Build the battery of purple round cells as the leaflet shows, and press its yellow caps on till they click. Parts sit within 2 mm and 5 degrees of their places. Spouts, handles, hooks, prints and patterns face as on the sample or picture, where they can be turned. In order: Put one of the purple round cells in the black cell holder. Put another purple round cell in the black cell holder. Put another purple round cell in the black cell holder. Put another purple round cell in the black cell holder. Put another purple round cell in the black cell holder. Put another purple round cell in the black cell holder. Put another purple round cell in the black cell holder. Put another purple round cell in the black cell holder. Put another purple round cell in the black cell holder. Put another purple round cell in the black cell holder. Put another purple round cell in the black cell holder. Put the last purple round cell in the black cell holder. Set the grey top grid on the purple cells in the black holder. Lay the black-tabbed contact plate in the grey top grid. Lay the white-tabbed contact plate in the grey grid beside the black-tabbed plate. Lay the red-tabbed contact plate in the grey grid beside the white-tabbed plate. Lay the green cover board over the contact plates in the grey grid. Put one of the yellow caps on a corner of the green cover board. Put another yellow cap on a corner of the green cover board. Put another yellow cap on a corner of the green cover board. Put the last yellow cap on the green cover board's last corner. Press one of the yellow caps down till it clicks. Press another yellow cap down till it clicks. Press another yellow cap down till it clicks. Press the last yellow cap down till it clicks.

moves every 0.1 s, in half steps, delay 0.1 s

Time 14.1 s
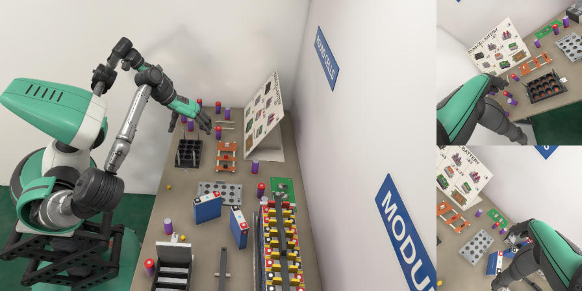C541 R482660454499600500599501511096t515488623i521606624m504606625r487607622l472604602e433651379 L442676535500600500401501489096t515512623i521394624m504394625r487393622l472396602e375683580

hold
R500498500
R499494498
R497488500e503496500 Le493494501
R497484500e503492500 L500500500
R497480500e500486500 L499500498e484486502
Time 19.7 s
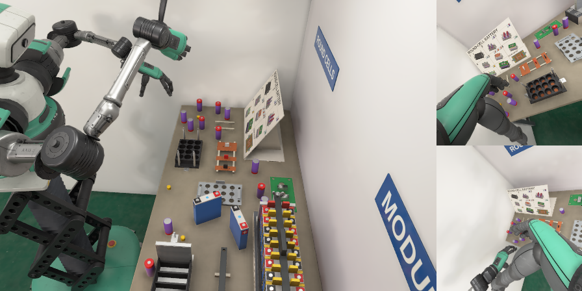C541 R465595486453520586580551532096t515488623i521606624m504606625r487607622l472604602e429616374 L442676535501600500401501489096t515512623i521394624m504394625r487393622l472396602e346634580

R521386458593516593500
R541388430593514600500
R559400400595512606500
R577420374597508612500
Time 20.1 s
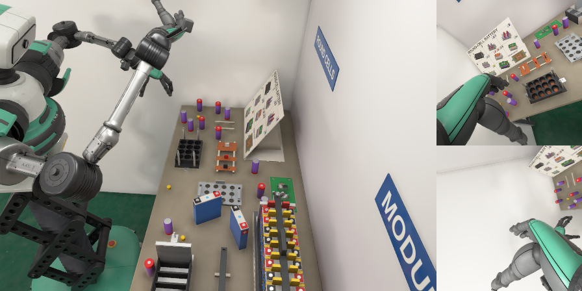C541 R471570476478440577545563563096t515488623i521606624m504606625r487607622l472604602e428627366 L442676535501600500401501489096t515512623i521394624m504394625r487393622l472396602e347634580

R590448356599504613500
R597482345600500612500
R600516338602498611500 L500500500
R594550338602498608500
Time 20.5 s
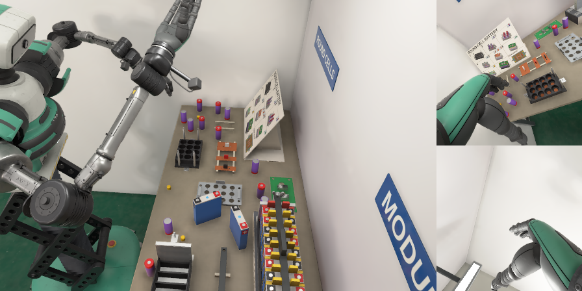C541 R492561445544413522507528596096t515488623i521606624m504606625r487607622l472604602e423638357 L442676535501600500401501489096t515512623i521394624m504394625r487393622l472396602e347634580

R583582344602500605500
R568610356600502599500e460542465
R551630367599508595500e460530465
R536642373596514590500
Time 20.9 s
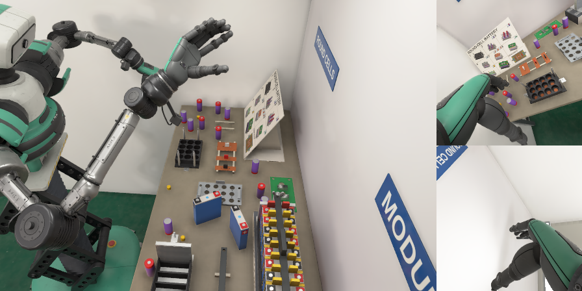C541 R510581413592467477511463593096t515488623i521606624m504606625r487607622l472604602e415646349 L442676535501600500401501489096t515512623i521394624m504394625r487393622l472396602e347634580

R523658373592522585500
R510662370588530584500
R497666366583538580500
R479662366575544576500
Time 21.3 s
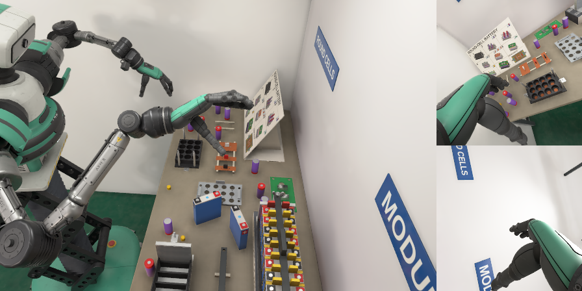C541 R514615386583543465555435552096t515488623i521606624m504606625r487607622l472604602e407652342 L442676535501600500401501489096t515512623i521394624m504394625r487393622l472396602e347634580

R464652373567548572500
R449634390560546567500e468506482
R440614410552544561500
R436594428545540551500
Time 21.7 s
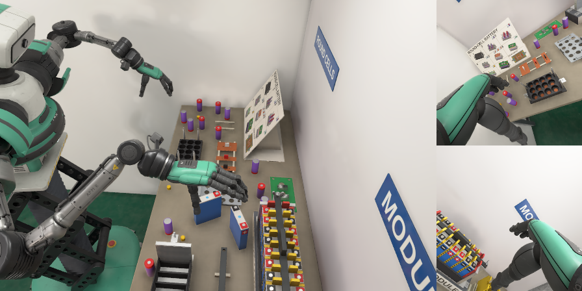C541 R505646363541588477591459503096t515488623i521606624m504606625r487607622l472604602e398653337 L442676535501600500401501489096t515512623i521394624m504394625r487393622l472396602e347634580

R439574441537536545500
R444556457530528538500
R453540468521522530500e488502494
R464528480514516522500
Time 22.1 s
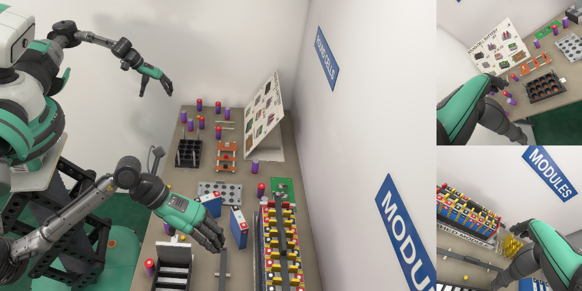C541 R492661353509599494596490475096t515488623i521606624m504606625r487607622l472604602e393653333 L442676535501600500401501489096t515512623i521394624m504394625r487393622l472396602e347634580

R477516487509512515500
R489506493
hold
R499500498500500500500
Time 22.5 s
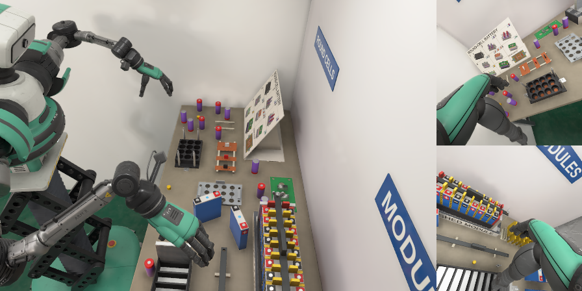C541 R487664351500600500595500468096t515488623i521606624m504606625r487607622l472604602e392653333 L442676535501600500401501489096t515512623i521394624m504394625r487393622l472396602e347634580

hold
hold
hold
L506494505503502500500
L518486514511506501500
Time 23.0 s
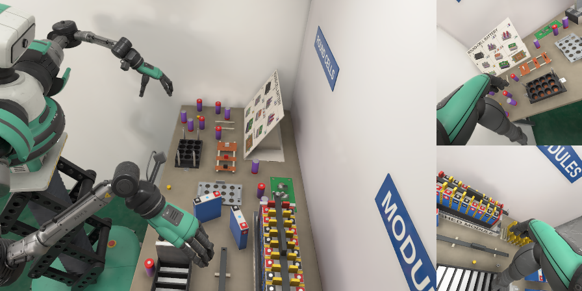C541 R487664350500600500595500468096t515488623i521606624m504606625r487607622l472604602e391653333 L442676535501600501401501489096t515512623i521394624m504394625r487393622l472396602e347634580

L533476523518512501500
L545466526526516500500
L557454527530520502500
L567442521532526503500
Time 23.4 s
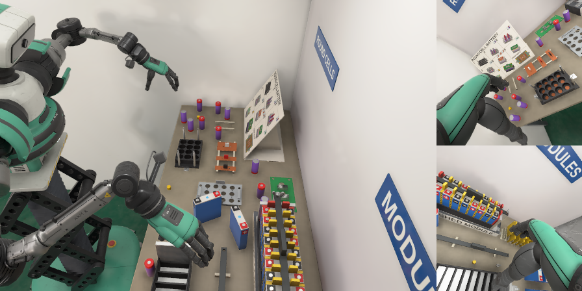C541 R487664351500600500595500468096t515488623i521606624m504606625r487607622l472604602e391653333 L449671540500599515400501498096t515512623i521394624m504394625r487393622l472396602e352631580

L577434511532530503500e581480487
L582428497531534504500e591492480
Re501502502 L584432480525538506500e599504471
Re501500502 L581434467519542508500e602510461
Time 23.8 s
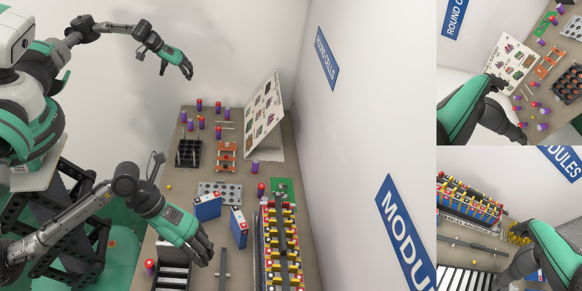C541 R487664351500600500595500468096t515488623i521606624m504606625r487607622l472604602e391653333 L465657543502594535402495519096t515512623i521394624m504394625r487393622l472396602e369627577

R500498500 L577444455511546511500e598520454
L569460449504548512500e593530447
L559476446495550514500e588540441
L549498446489550516500e580552437
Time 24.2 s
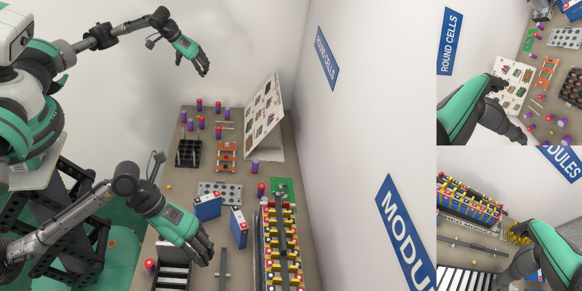C541 R487664350500600500595500468096t515488623i521606624m504606625r487607622l472604602e391652333 L480647533506592539414485549096t515512623i521394624m504394625r487393622l472396602e389630568

L542514447482550516500e570560433
L533530449477550516500e556556436
L522544453472546517500e543554438
L512550457473542514500e534552443
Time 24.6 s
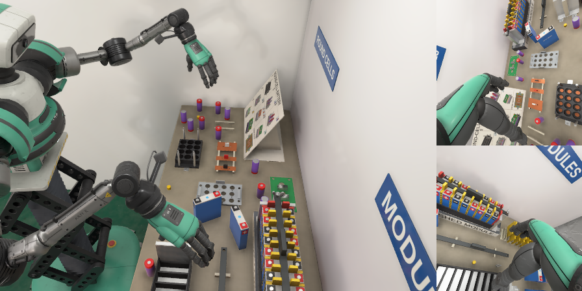C541 R487664351500600500595500468096t515488623i521606624m504606625r487607622l472604602e391653333 L488651522506597523439485577096t515512623i521394624m504394625r487393622l472396602e404641555

L508550461473536511500e525546450
L504548466476528508500e518540458
L500538474481520508500e511530469
L499524483488514504500e507518479
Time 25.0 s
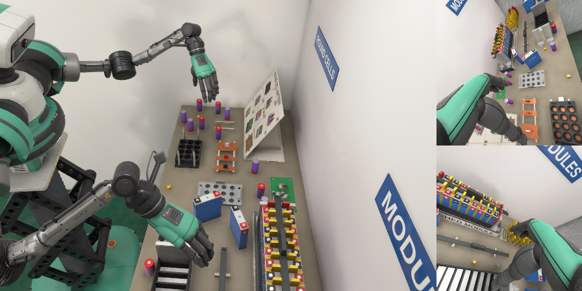C541 R487664351500600500595500468096t515488623i521606624m504606625r487607622l472604602e391653333 L490661514502600506458495591096t515512623i521394624m504394625r487393622l472396602e410651544

L498510491494506502500
hold
hold
hold
hold
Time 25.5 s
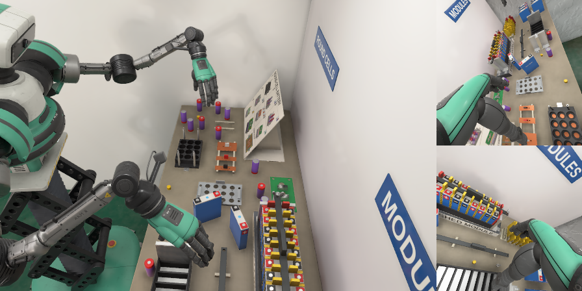C541 R487664351500600500595500468096t515488623i521606624m504606625r487607622l472604602e391653333 L489664512500600500464500593096t515512623i521394624m504394625r487393622l472396602e411653542

Lm500502500
Li498500500m500519499r500511501l500502501
Li496500500m500544485r500542494l502524507
Li495500500m501555462r502563467l506554496
Lm502541456r503551448l507561468
